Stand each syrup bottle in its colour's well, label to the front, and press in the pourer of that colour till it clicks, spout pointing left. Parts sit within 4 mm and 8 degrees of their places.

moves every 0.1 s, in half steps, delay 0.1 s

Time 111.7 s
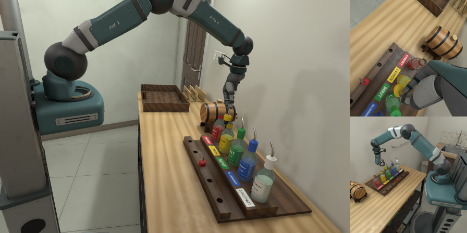C523 R562568444505580440493560580000t515538624i517555625m506545563e485480426

R518502531500492500500
R508502514
R501500503
hold
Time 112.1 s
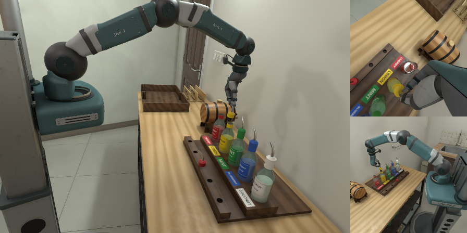C523 R567569452509580440488560579000t515538624i517555625m506545563e489488430

hold
R500500500
hold
R504506495
R509512488500502500500t502510497m500500499
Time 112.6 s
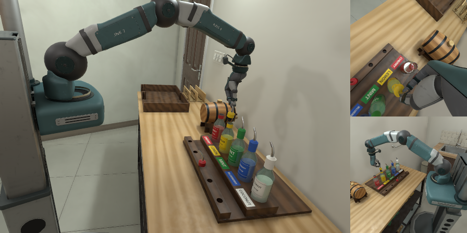C523 R567569452509580440488560579000t515538624i517555625m506545563e489488430

R508520490
R501526496
R494524504
R491518507501498498500
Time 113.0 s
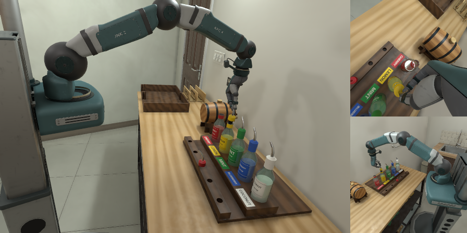C523 R568572450508580440488560579000t516538624i517555625m506545563e490490430

R493512506
R497510503t502508498i501493498
Rt500503499i500498499
Rt500499500i500501500
